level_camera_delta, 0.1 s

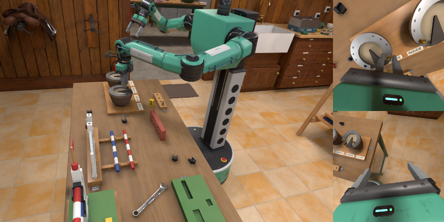R -196 432 1612, -44 82 -36, -63 0 77, 110. L -178 577 1135, -1 100 1, 35 0 94, 21. Base. Camera 698, 5 55 84, 100 -9 0

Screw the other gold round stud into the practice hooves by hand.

R500500500 L501499501499499500506 B500500500
